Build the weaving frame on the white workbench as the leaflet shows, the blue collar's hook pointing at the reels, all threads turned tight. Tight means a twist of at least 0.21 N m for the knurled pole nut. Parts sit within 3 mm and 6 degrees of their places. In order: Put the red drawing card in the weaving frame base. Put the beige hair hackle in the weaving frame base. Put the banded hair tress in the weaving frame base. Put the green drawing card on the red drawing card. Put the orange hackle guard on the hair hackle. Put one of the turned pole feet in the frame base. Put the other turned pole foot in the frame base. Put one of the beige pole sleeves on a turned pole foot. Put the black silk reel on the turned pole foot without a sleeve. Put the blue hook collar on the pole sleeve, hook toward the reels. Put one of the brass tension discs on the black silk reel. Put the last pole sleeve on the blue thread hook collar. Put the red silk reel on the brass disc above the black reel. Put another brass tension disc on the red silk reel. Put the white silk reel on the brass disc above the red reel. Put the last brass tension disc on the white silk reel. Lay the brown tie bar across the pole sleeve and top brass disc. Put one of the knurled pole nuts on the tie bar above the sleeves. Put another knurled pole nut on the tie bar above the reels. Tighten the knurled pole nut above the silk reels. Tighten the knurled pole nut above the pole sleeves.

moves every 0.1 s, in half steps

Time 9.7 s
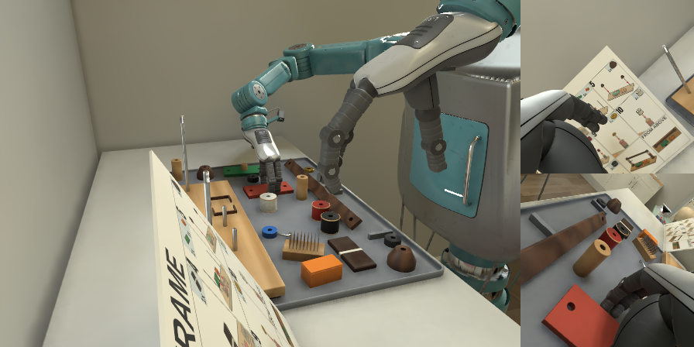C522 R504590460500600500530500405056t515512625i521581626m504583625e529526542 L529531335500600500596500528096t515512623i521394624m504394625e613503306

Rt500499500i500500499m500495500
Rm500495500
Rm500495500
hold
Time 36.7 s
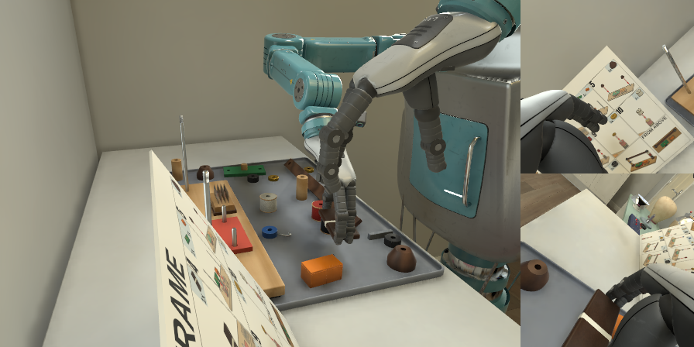C522 R529575392500600500507500400092t515494625i521602626m504601625e513516486 L529531335500600500596500528096t515512623i521394624m504394625e613503306

R457470503500538500500e501470507
R457474503500540500500e501474507
R459480505500540500500
R457482503500538500500
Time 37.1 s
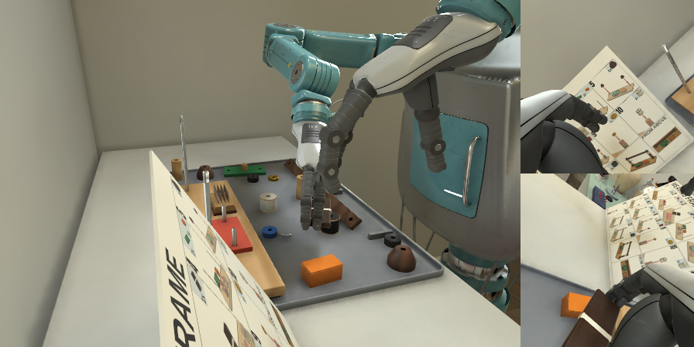C522 R521569392500600500479500402092t515494625i521602626m504601625e513511488 L529531335500600500596500528096t515512623i521394624m504394625e613503306

R457484503500538500500
R456488505500538500500
R457494506500538503500
R457496506500538503500
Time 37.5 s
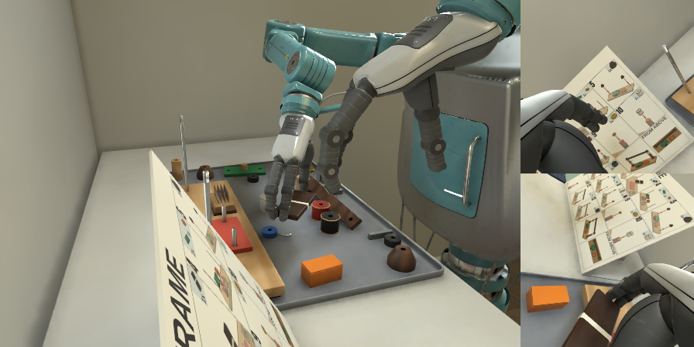C522 R512567393500600499453499412092t515494625i521602626m504601625e513509487 L529531335500600500596500528096t515512623i521394624m504394625e613503306

R457500506500538500500
R454504506500538500500e502496490
R454508509500538500500e502496487
R454510509500538500500
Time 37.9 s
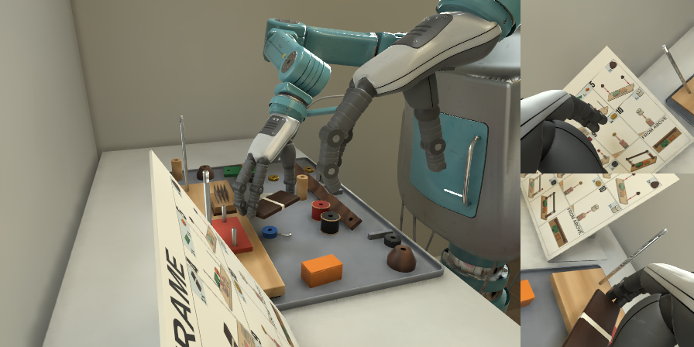C522 R504567395500600499433499426092t515494625i521602626m504601625e513509486 L529531335500600500596500528096t515512623i521394624m504394625e613503306

R454514509500538500500
R454518509500538503500
R454522509500538503500
R454524509500538500500
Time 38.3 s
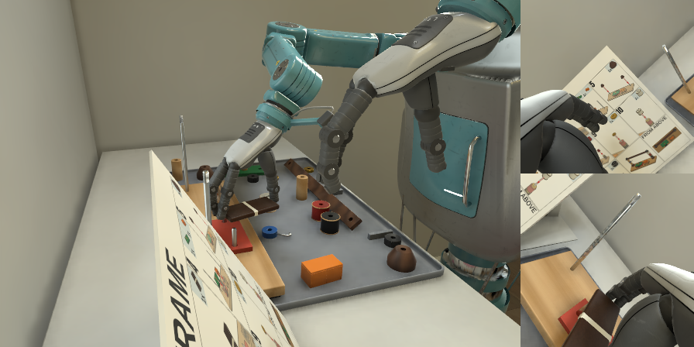C522 R493571397499600499414499450092t515494625i521602626m504601625e513511482 L529531335500600500596500528096t515512623i521394624m504394625e613503306

R457524509500538500500
R463526509501534501500
R476532506501522501500e504510483
R484534503500510500500
